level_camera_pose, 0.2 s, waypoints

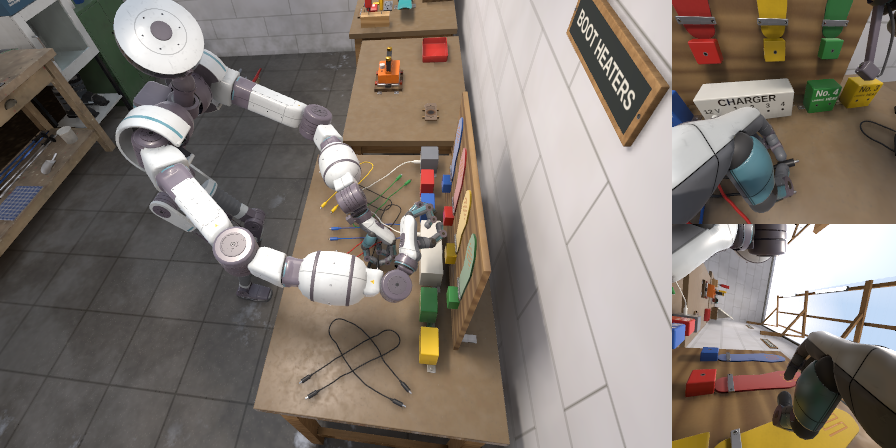R 206 846 672, 88 7 46, -35 -56 75, 10, tips 24 37 133, 26 80 135, 9 54 92. L 22 1094 682, -18 85 -49, -98 -16 9, 0, tips 24 -43 133, 27 -69 136, 8 -54 83. Base. Camera 1127, -9 78 62, 99 11 0
R551711418588507546465444575010t500500500i500500500m500500500 L505774420482585451402484509000t500500500i500500500m500500500 B500500500

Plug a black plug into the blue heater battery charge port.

Rt500501500 L505771420482585451402484509001t501494498i501506496m501500497
